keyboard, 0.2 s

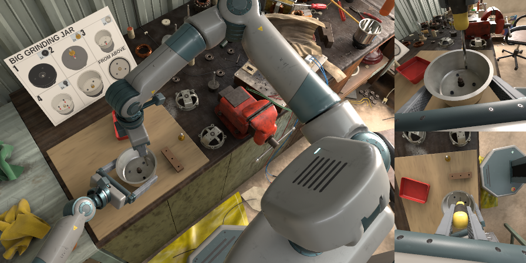R -173 854 411, -2 100 -1, 41 0 -91, 29. L -201 1011 404, 52 50 69, 80 0 -60, 122. Base. Camera 1080, 0 88 48, 100 0 0

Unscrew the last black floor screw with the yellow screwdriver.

R> a6 w8 e26 x29 L> x10
